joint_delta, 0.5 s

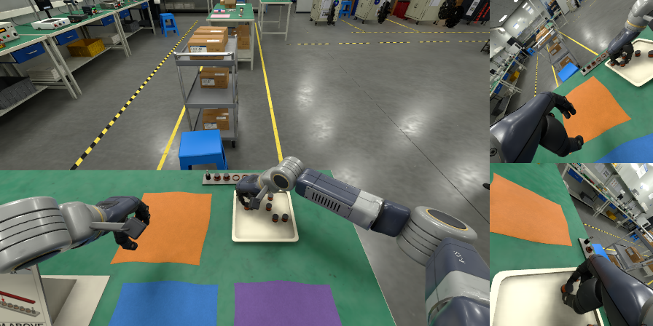R joints 28 65 -88 80 65 -51 0, 540 -7 25, 0 0 -100, 61 79 0, 6, tips 15 31 124, 16 61 126, 7 44 67, -10 40 59, -21 40 53. L joints 86 96 -87 140 64 -67 62, 357 241 173, 0 0 -100, -100 0 0, 42, tips 15 -18 125, 23 -75 125, 6 -75 125, -10 -40 66, -21 -39 60. Torso joints 525. Base. Head 0 43. Camera 116 1 611, 73 0 -68, 0 -100 0

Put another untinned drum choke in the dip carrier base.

R454547537443552478480494t501510497i502491498m500501496r499502498l500502498 L500500499499500500500499t500500500i500500500m500500500r500500500l500500500 B500500500 E501500
